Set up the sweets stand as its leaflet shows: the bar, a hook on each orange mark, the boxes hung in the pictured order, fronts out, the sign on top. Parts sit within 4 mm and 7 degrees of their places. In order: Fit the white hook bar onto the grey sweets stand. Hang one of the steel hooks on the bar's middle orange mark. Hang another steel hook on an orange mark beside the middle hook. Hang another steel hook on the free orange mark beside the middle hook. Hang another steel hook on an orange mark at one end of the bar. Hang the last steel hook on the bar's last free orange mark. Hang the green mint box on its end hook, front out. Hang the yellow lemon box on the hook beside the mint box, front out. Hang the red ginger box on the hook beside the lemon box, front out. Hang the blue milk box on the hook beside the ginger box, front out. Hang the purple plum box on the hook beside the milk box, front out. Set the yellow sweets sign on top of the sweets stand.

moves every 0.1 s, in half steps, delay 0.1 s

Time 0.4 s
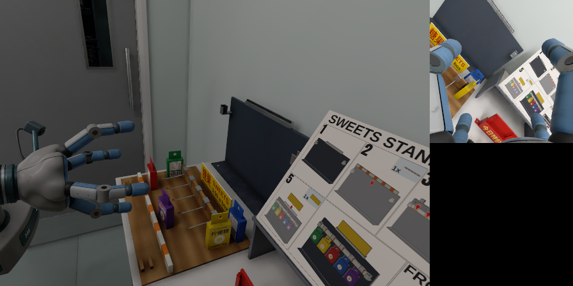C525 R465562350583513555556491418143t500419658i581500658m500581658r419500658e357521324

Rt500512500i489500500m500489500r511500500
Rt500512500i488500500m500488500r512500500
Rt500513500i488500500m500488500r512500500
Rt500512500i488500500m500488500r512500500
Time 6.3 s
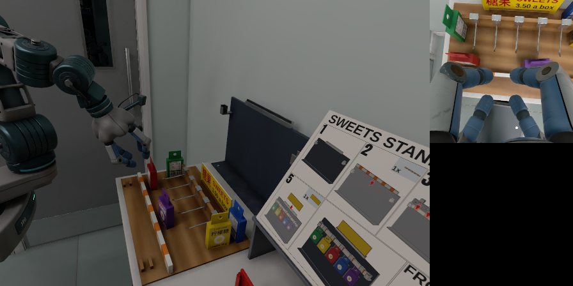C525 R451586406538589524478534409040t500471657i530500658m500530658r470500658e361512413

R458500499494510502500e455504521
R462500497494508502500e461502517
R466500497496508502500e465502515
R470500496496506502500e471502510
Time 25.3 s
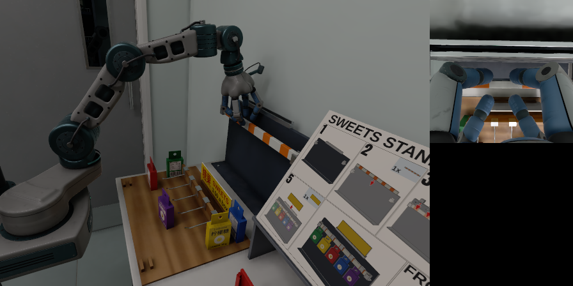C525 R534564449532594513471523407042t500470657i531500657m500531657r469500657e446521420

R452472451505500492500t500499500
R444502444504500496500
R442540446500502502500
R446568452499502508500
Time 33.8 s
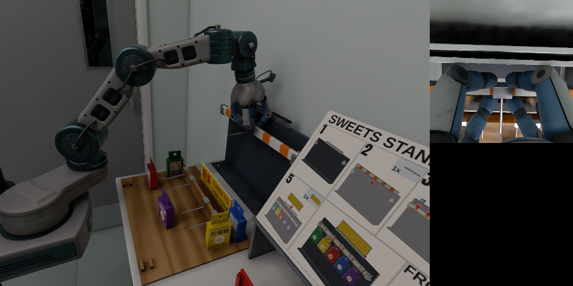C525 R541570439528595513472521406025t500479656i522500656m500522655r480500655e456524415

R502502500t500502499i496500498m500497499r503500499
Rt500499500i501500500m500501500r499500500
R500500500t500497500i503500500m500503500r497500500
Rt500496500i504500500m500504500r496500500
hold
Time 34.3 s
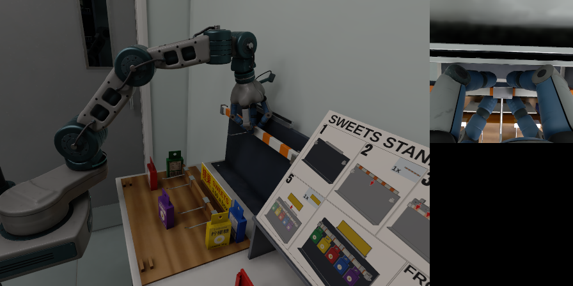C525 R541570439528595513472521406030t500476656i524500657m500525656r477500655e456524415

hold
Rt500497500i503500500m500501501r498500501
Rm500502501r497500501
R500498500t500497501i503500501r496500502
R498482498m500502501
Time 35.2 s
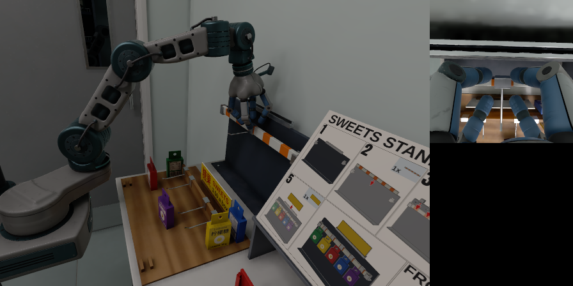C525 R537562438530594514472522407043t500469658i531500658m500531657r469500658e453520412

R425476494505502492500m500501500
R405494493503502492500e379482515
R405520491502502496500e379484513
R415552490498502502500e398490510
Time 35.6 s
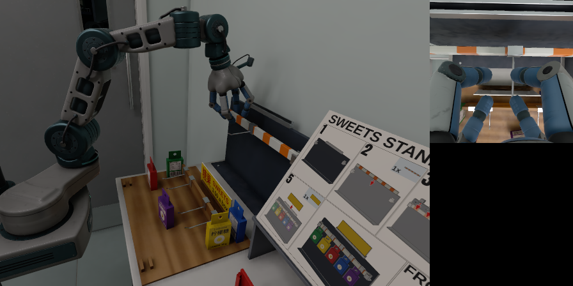C525 R520562437535592517472527408044t500469658i531500658m500531657r469500658e429515415

R431574491496502506500e424494506
R443590492495500510500
R451596494493500513500
R458598495493502513500
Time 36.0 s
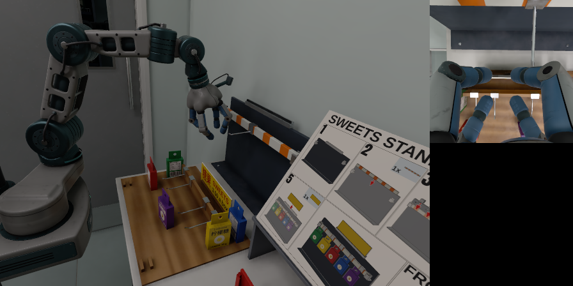C525 R507580435529595514470523407044t500469658i531500658m500531657r469500658e417514415

R460598497493502511500
R462600497493500513500
R464598499495500512500
R466594499495502510500
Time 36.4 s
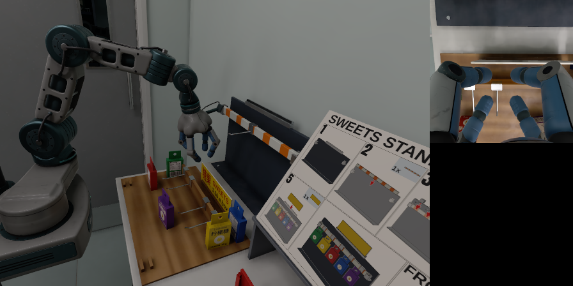C525 R498601435521597510468517407044t500469658i531500658m500531657r469500658e417516416

R468586498495502510500
R474568498495500508500
R486552499
R492538501498500502500
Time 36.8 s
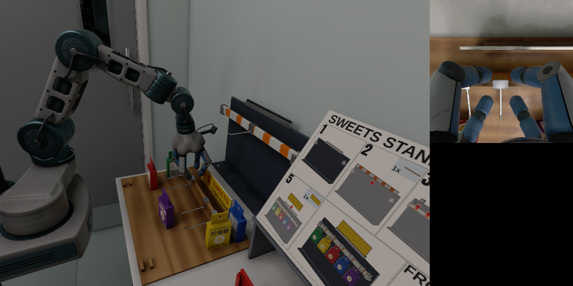C525 R493616434515599507467512406044t500469658i531500658m500531657r469500658e420518418

R496530500e508516501
R502526502e508516501
R502524500e514510503
R502516500
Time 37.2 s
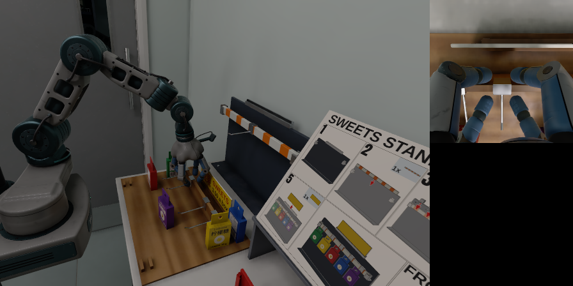C525 R492623435514599506466511406044t500469658i531500658m500531657r469500658e423520419

hold
hold
R500498500
hold
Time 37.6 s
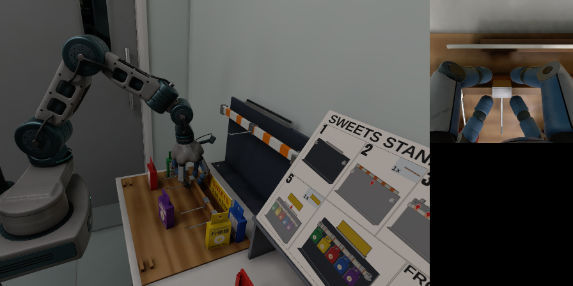C525 R492623435515599506466511406044t500469658i531500658m500531657r469500658e423521419

hold
R500500500500500502500
R502500500t500505500i495500500m500495500r505500500
hold
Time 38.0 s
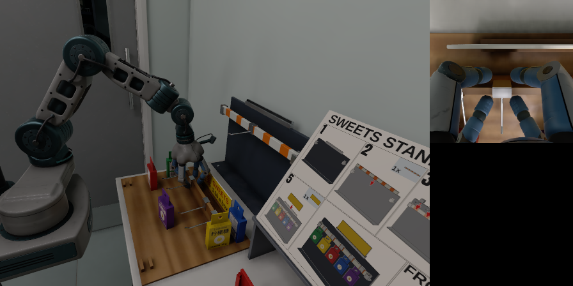C525 R493623435514599506466511406042t500470658i530500658m500531657r470500658e424521419

Rt500506500i495500500m500495500r505500500
Rt500506500i495500500m500495500r505500500
Ri495500500m500495500r505500500
Rt500503498i495500498m500495498r505500498
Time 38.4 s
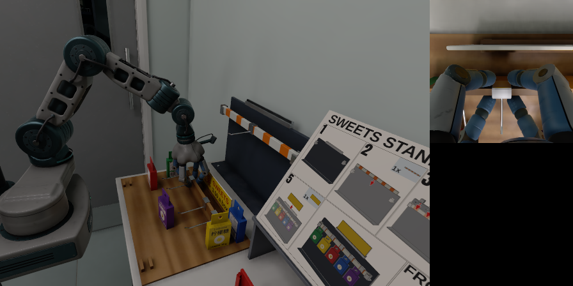C525 R493623435514599506466511406028t500477658i524500658m500524657r476500658e424521419

Rt500507497i490500496m500490496r510500496
Rt500501500i499500500m500498500r501500500
Rt500501500i497500499m500497499r503500499
Rt500505498i491500497m500492497r509500497
Rt500508496i487500494m500488494r513500494
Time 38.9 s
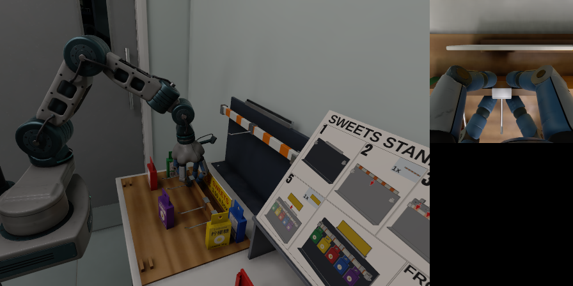C525 R493623435514599506466511406025t500478657i522500657m500522657r478500657e424521419

R500496500t500506497i490500496m500491496r509500496
R500482498t500505498i492500497m500492497
R500468498t500504498i492500496m500493497r507500497
R502462500r508500496
R504460504502500498500m500492496
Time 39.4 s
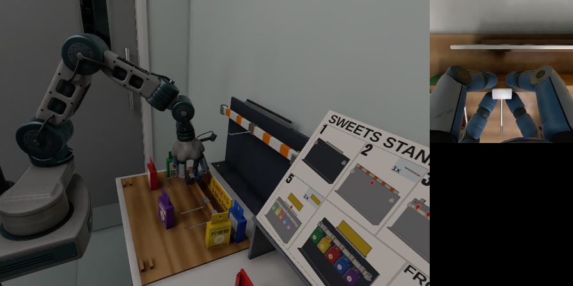C525 R493619434514599507466511406025t500479657i522500657m500522657r478500657e421519418

R515456509504500494500t500505498i491500496m500491496r509500496
R525448516505500490500t500506497i489500495m500489495r511500495
R538438523507500485500t500507497i488500495m500488495r512500495
R546428529507500483500i488500494m500488494r513500494
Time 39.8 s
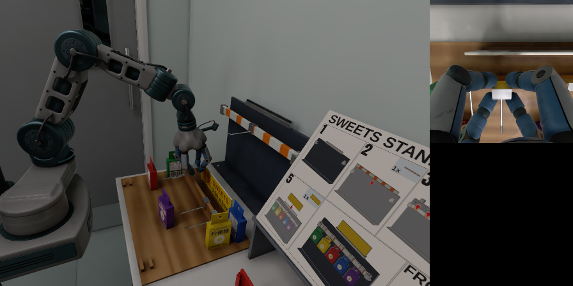C525 R497609437519598509467515407024t500479656i522500657m500522657r478500657e418517418

R550422530507500483500t500507497i487500494m500487494
R555420534507500487500
R555418534505500492500
R557418532502500496500
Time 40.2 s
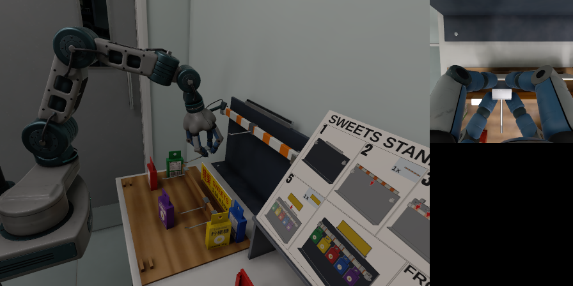C525 R508591444530595514469523408024t500479656i521500657m500522657r479500657e421516419

R555418532
R555420534498500502500
R553424532498500504500e575522516
R548432528498498506500
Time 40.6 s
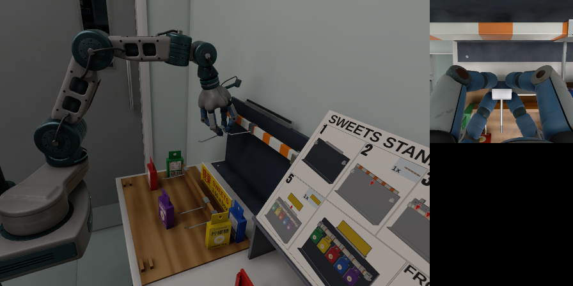C525 R519574451530595513469522408024t500479656i521500657m500522657r479500657e434519422

R538448521
R529464514498500504500
R515480509
hold
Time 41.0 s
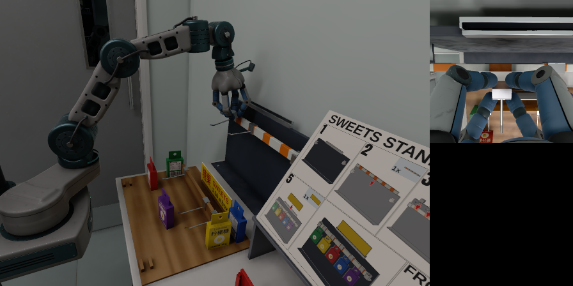C525 R527563455526596511468520407024t500479656i521500657m500522657r479500657e446522423

R500500500
hold
R502502502
R511502507502500500500
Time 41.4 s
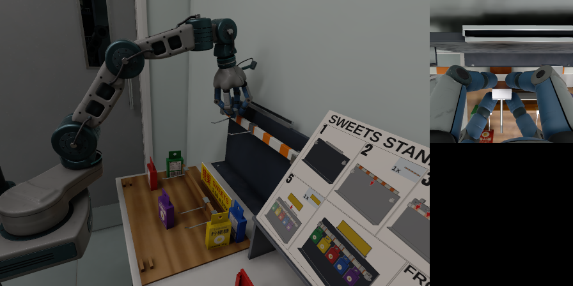C525 R527563455526596512468520407024t500479656i521500657m500522657r479500657e446521423

R521502512
R525504510
R521504508
R517500509
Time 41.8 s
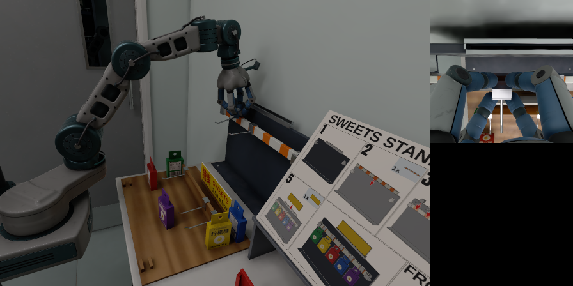C525 R531564457526596512468520407024t500479656i521500657m500522657r479500657e452523423

R517498507
R514500505
hold
R510500503502500496500
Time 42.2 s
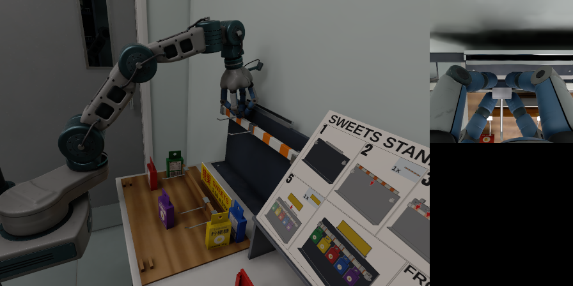C525 R533564458525596512468520407024t500479656i521500657m500522657r479500657e454524423

hold
hold
R508502503
R508506501
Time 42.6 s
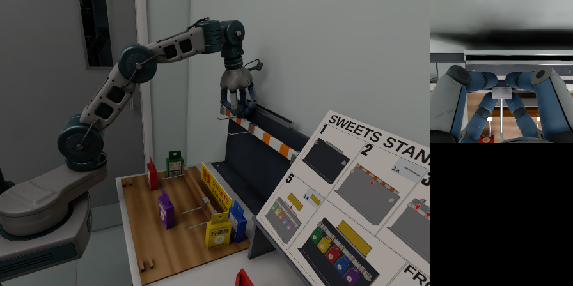C525 R533564458526596512468520407024t500479656i521500657m500522656r479500656e454524424

R508512501502500496500
R508516501
R506516502504500496500
R504520502
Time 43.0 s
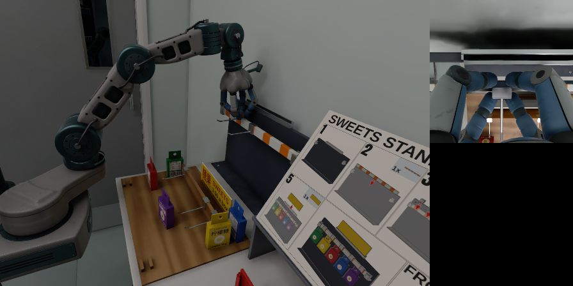C525 R533566458526596512468521407024t500479656i521500657m500522656r479500656e452524424

R504522502502500496500t500508497i486500493m500486494r514500494
R502524502502500496500e483514509
Re486512505
Rt500506497i489500495m500490496r510500496
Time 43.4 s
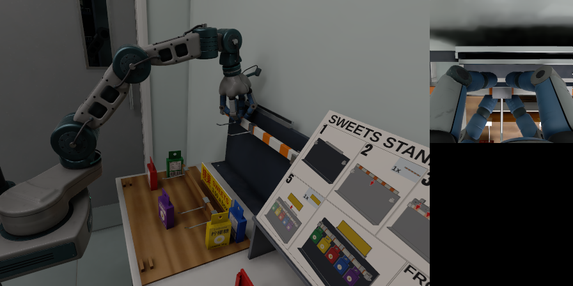C525 R532570458528595514469522408024t500479657i522500657m500522656r479500656e449526425

R504504500t500502499i496500498m500497499r503500499
R502500500t500499500i501500500m500501500r499500500
Rt500497500i503500500m500503500r497500500
Rt500495500i505500500m500505500r495500500
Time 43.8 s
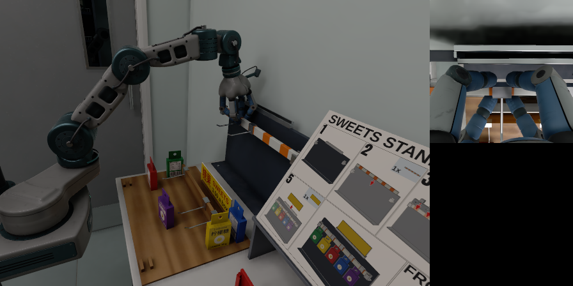C525 R532570458528595514469523408027t500477657i523500658m500523657r477500657e449526425

Rt500493500i506500499m500507500r493500500
Rt500495500i505500500m500506501
Rm500503501r497500501
hold
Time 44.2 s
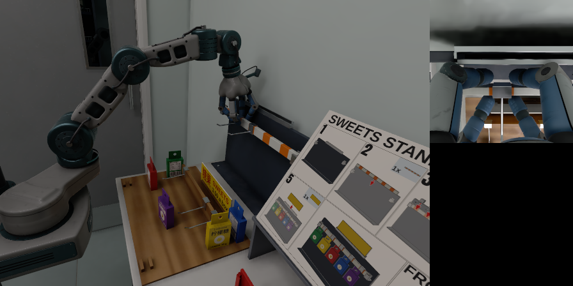C525 R533570458529595514469523408041t500470657i530500657m500530657r470500657e449526425

R500498500
R496482498
R492466495t500498500i502500500m500501500r498500500
R485464483500500498500
R476474470500500496500
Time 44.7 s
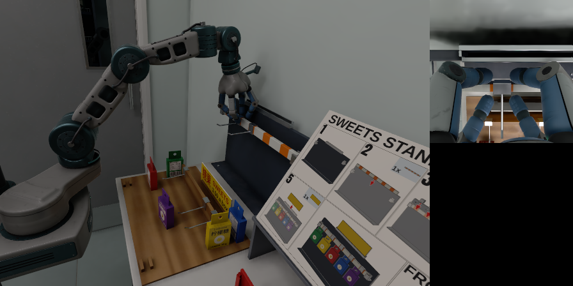C525 R532565457529595514469523408043t500469657i531500657m500531657r469500657e448523423

R460488449502500494500
R449500430503500492500
R440508416505500492500
R437514412504500494500
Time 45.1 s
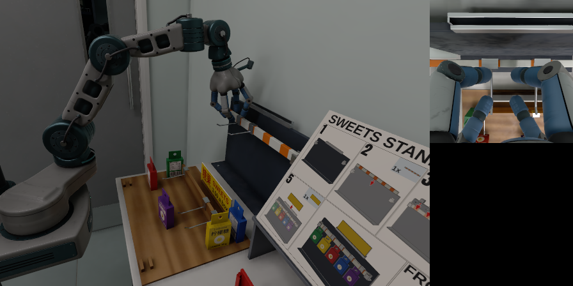C525 R523563445534593516470526408044t500468657i532500657m500531657r468500657e430516417

R445532412
R454552417
R464570426496500504500
R471580434495502508500
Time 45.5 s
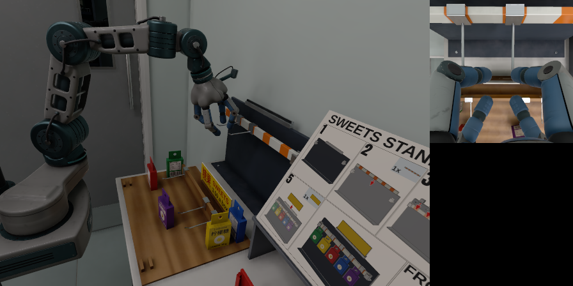C525 R512572427536592517471528409044t500468657i532500657m500531657r468500657e416513412

R482590441493502513500
R488596447493500515500
R492598452491500517500
R493598456491500517500e541522491
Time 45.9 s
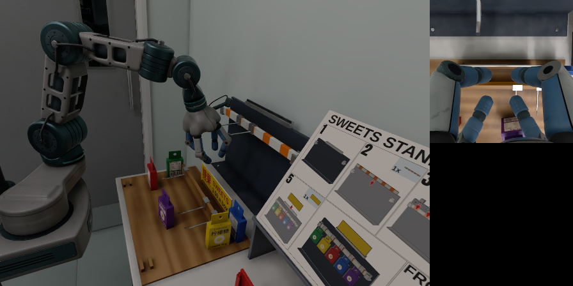C525 R507592415528595513469522408044t500468657i532500657m500531657r468500657e421514410

R493596460491500515500e543526491
R495590462493500513500e543524491
R496574470495502510500e538518493
R499556480497502508500e530520494
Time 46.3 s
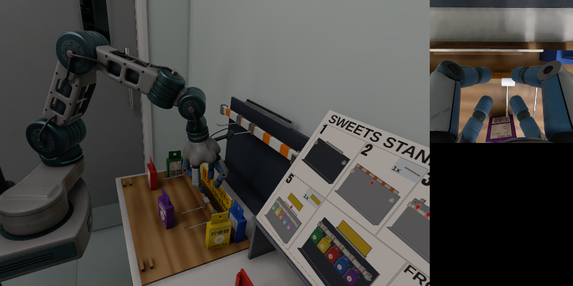C525 R506612406517598508467513407044t500468657i532500657m500531657r468500657e430519408

R501538490496500504500e522514498
R502530496
R502528498
R502524500
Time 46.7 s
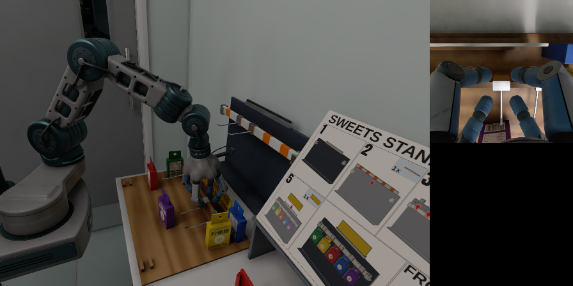C525 R506620404514599506466511406044t500468657i532500657m500531657r468500657e434522408

R502516500
hold
hold
hold
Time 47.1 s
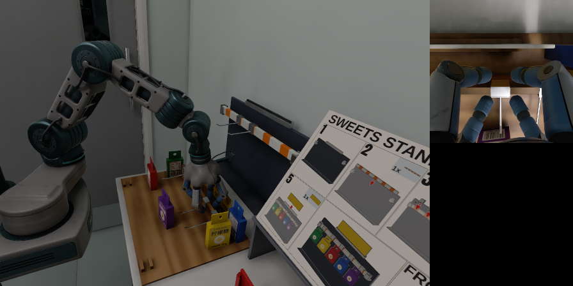C525 R506623404514599506466511406044t500468657i532500657m500531657r468500657e435523408

R500500502
Rt500505500i494500500m500495500r505500500
R498500502t500510500i490500500
Rt500504500i495500500m500495500r505500500
R500500500t500504500i495500500m500495500r505500500
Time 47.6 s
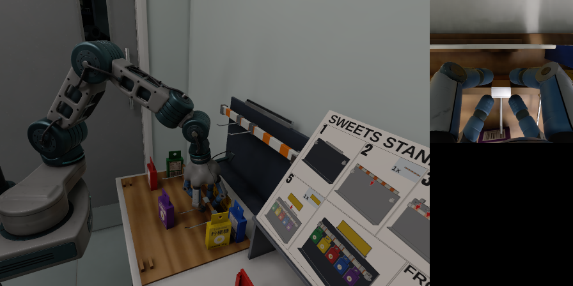C525 R506623404514599506466511406033t500475657i525500657m500527658r472500657e435522408

Rt500503500m500495500r505500500
Rt500503499i495500498m500496498r504500498
Rt500505497i491500495m500493496r507500496
Rt500504498i492500496m500495497r505500497
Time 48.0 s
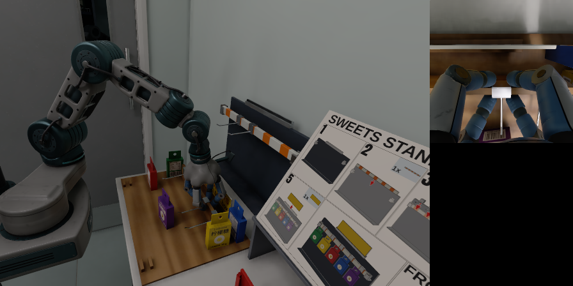C525 R506623404514599506466511406027t500477657i523500657m500523657r477500657e435523408

Rt500505498i492500496m500494497r506500497
Rt500505498i490500496m500493497r507500497
hold
hold
R498484500t500505498
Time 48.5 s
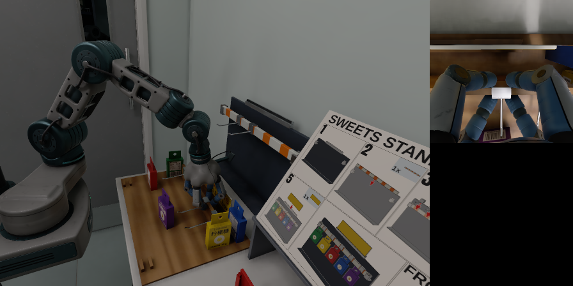C525 R506623404514599506466511406025t500478656i522500656m500522656r478500656e435523408

R498468500
R500460500502500500500
R506460500
R516456503504500496500
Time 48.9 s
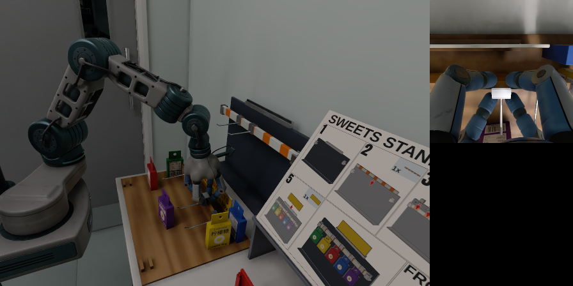C525 R506617405515599507466511407025t500478656i522500656m500522656r478500656e433520408

R529448510505500490500
R541438515507500485500
R552426518509500481500
R557422518507500483500
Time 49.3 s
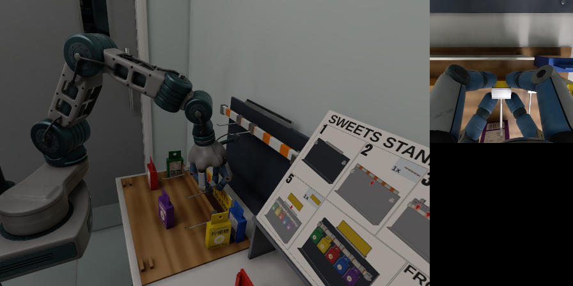C525 R514605407523597510467518407025t500478656i522500656m500522656r478500656e431518408

R560418520505500488500
R562418519505500492500t500506497i489500495m500491496r508500496
R562418519t500507497i487500494m500490496r510500496
R562418519t500508496i486500493m500488495r512500495
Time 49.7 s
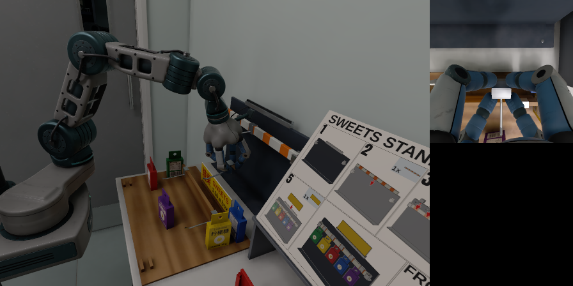C525 R526587411531594514469524408024t500478656i522500656m500522656r478500656e437518408

R562420519500498502500
R558426520498498504500
R553432516498500506500
R543446513498500506500
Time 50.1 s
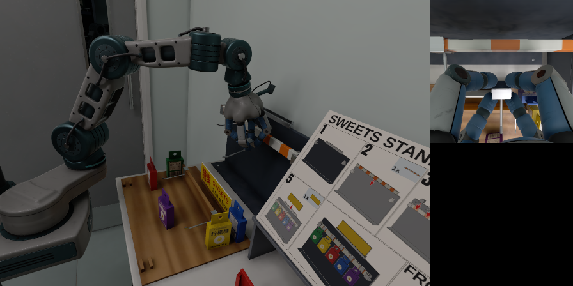C525 R539570416529595513469522407024t500479656i521500656m500521656r479500656e454519404

R531462506
R514482503
hold
Rt500506498i489500495m500491496r509500496
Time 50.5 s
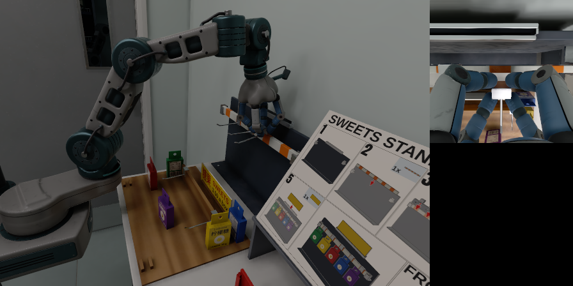C525 R544563417527596512468520407024t500479656i521500656m500521656r479500656e462518399

Rt500504499i491500496m500493497r506500497
R502500500
R512502505498500500500r507500497
R523506510496500500500t500505498
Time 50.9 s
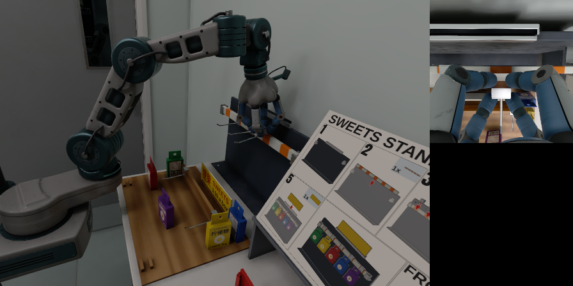C525 R545563417527596512469521407025t500478656i521500656m500522656r478500656e463519399

R525506514
R523502510498500498500
R521498506
R517500509
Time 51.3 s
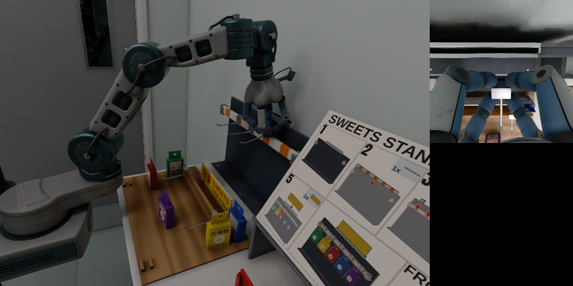C525 R550564419527596510468519407025t500478656i521500656m500522656r478500656e468521399

R513500507
Rt500507497i488500495m500490496r510500496
Ri487500494m500488495r512500495
Rt500508496i486500493m500488494r512500494
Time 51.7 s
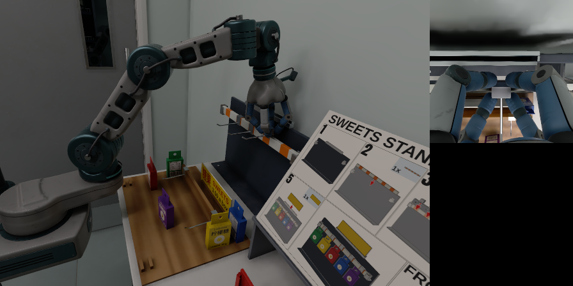C525 R551564420526596509468518407025t500478656i521500657m500522656r478500656e469522399

hold
R506502504
R504506504502498498500r512500495
R504510504e485500513
R504514504502500496500
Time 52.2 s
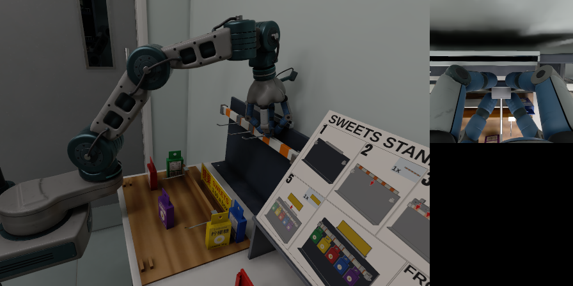C525 R551565420527596510469518407024t500479656i521500656m500522655r478500655e468522400

R502516504
R502520502502500496500
R502520500
R500518500502500496500
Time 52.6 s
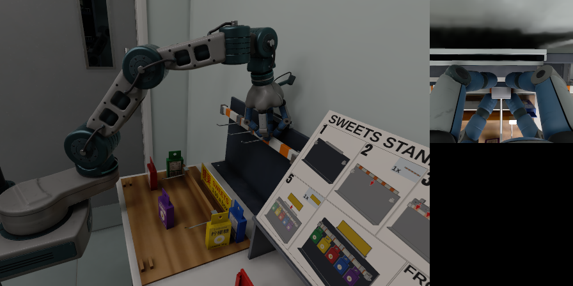C525 R550568420528595511469520407024t500479656i521500656m500522655r478500655e465523404

hold
Rt500506497i490500495m499491496r509500496
Rt500502499i496500498m500497499r503500499
R500500500t500499500i501500500m500501500r499500500
